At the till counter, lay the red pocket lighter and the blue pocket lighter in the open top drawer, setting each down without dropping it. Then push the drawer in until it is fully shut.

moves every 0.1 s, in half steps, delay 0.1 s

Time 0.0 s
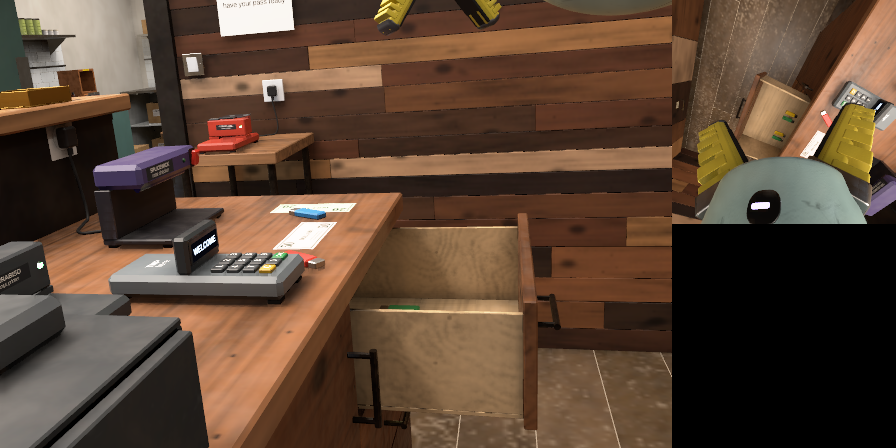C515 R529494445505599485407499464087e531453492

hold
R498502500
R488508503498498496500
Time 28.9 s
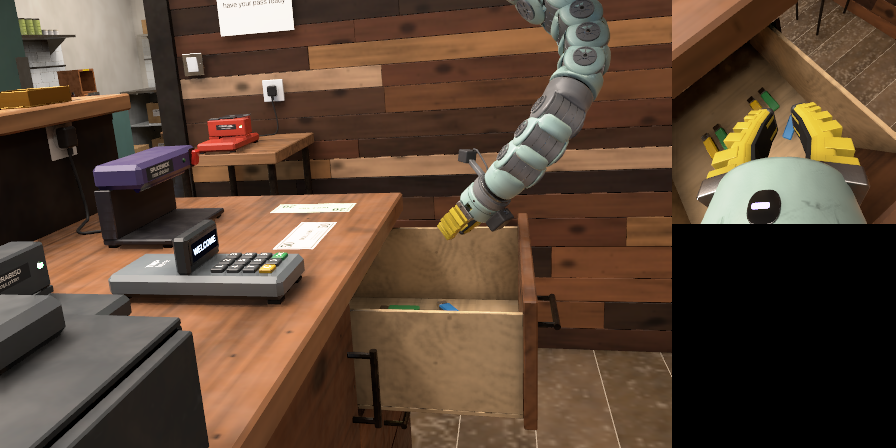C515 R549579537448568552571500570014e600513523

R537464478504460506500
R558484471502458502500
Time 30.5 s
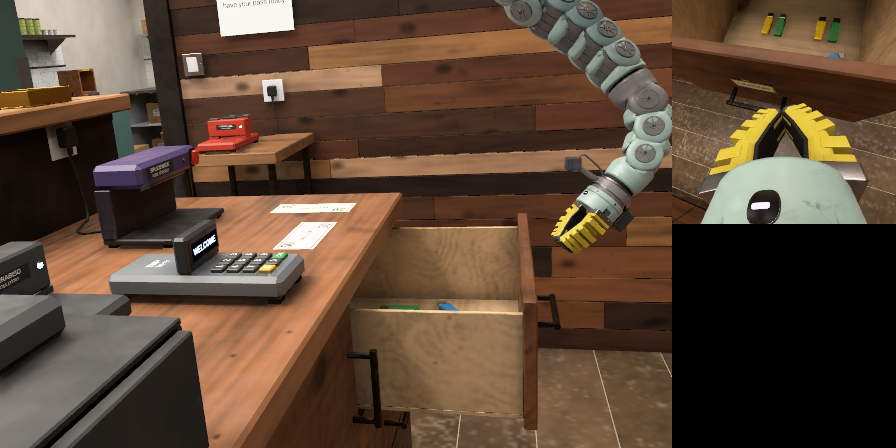C515 R591586517429570491487500599000e617514541

R494518502
R498506502
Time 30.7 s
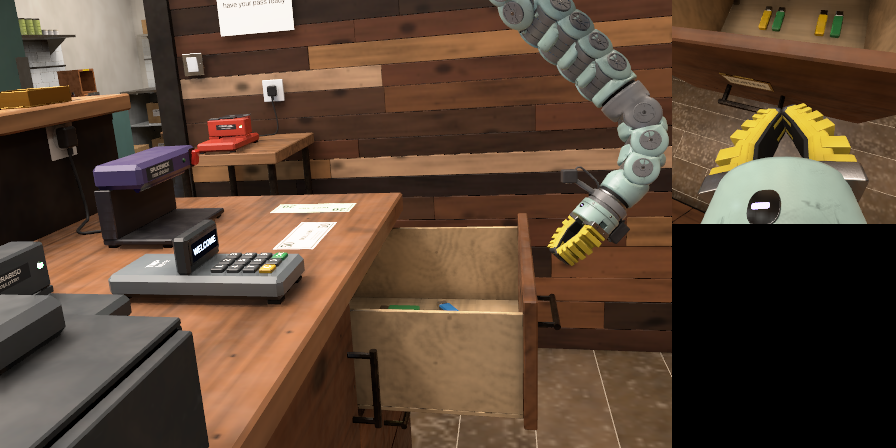C515 R590590517429570491487500599000e612518538

hold
hold
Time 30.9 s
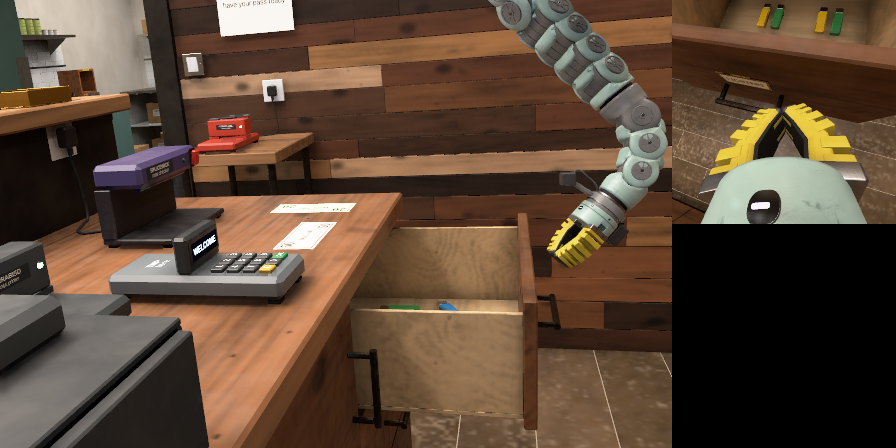C515 R590591518430571491487500599000e612519538

hold
R492500502
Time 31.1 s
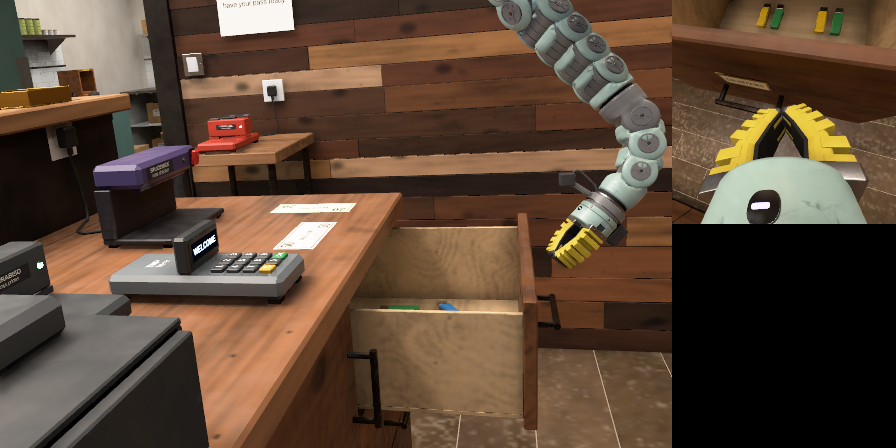C515 R590591518430571491488500599000e612519538

R478500505
R467500508
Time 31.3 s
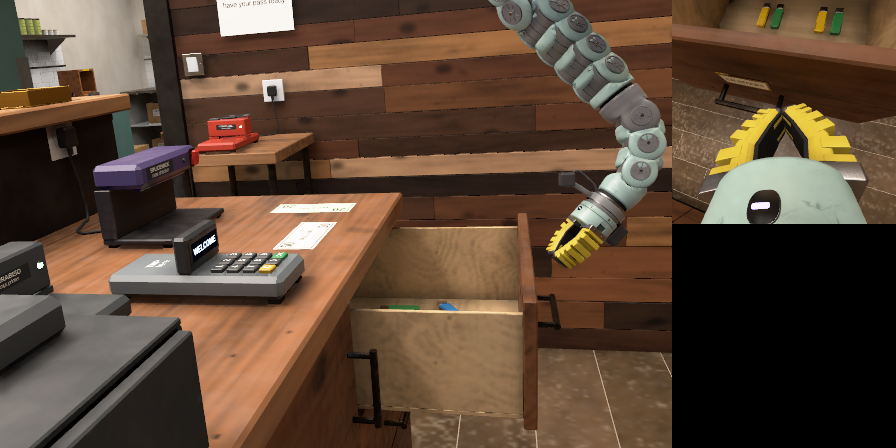C515 R589591518430571491488500599000e612519538

R465498510
R466498506
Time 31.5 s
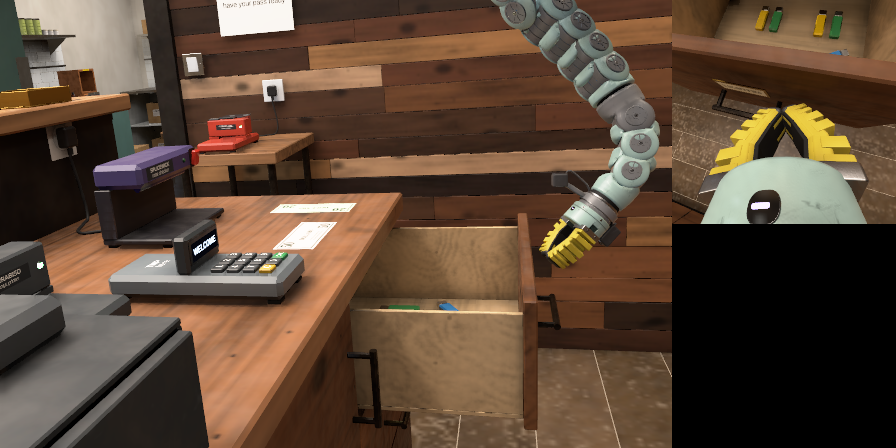C515 R586591519430571492488500599000e613518541

R467498508
R455498513500504502500
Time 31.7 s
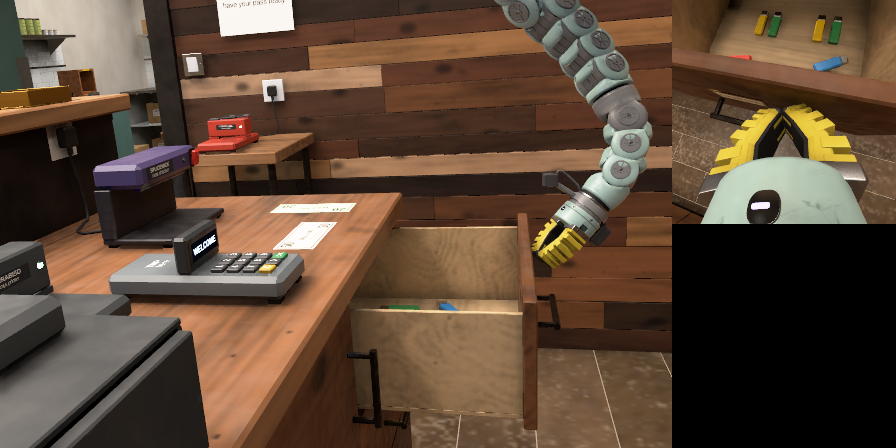C515 R583591519430571491487500599000e614517542

R439498519500510502500
R429498522500514502500
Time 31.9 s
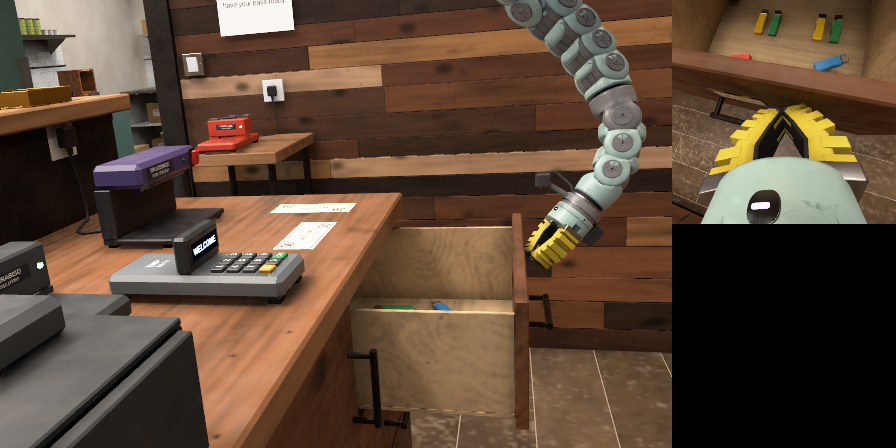C515 R579591520430571492488500599000e614517543

R426498526500514500500
R426498526500514502500
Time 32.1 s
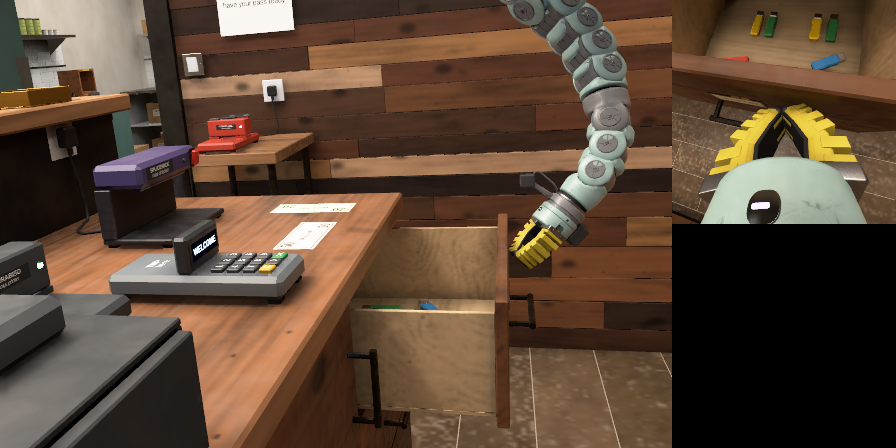C515 R572591522430571495493500600000e613517543

R424498526502516502500
R424498526502516502500
